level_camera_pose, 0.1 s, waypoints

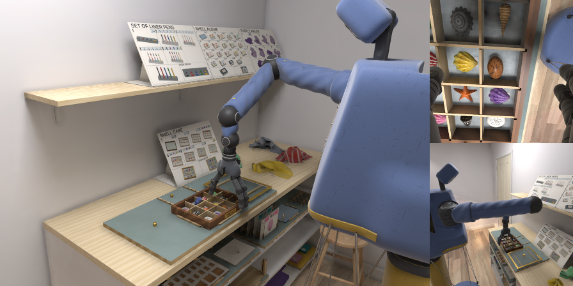R 76 683 1374, -1 100 0, 79 0 -62, 152, tips 0 -89 177, 15 86 179, -15 86 179. Base. Camera 772, 1 30 95, 100 -3 0
R519671594499600500579500438152t500500500i500500500m500500500 B500500500

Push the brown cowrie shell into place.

R519671594499600500578501438152t500498500i500504500m500504499
